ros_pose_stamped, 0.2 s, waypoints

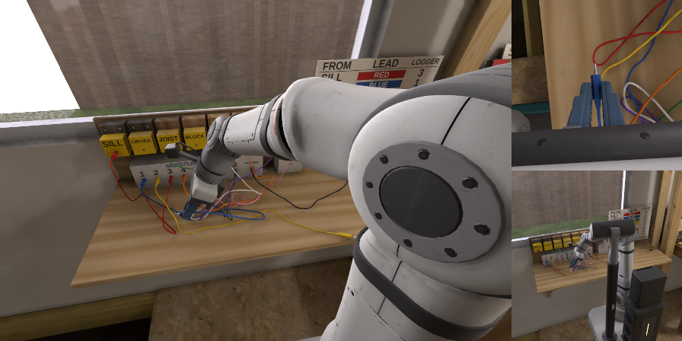R 408 241 97, 1 50 -87, 100 -3 0, 11. Base. Head -9 38. Camera 9 137 512, 78 -12 -61, -15 -99 0
pose: {position: {x: 0.4080, y: 0.2409, z: 0.0965}, orientation: {x: -0.692, y: -0.674, z: -0.185, w: 0.181}}
gripper: {position: 0.0108}
base: {forward: 0.0000, left: 0.0000, turn_left: 0.000}
head: {pan: -0.152, tilt: 0.660}

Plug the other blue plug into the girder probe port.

pose: {position: {x: 0.4171, y: 0.2628, z: 0.1203}, orientation: {x: -0.761, y: -0.595, z: -0.204, w: 0.159}}
gripper: {position: 0.0001}
base: {forward: -0.0001, left: 0.0000, turn_left: 0.000}
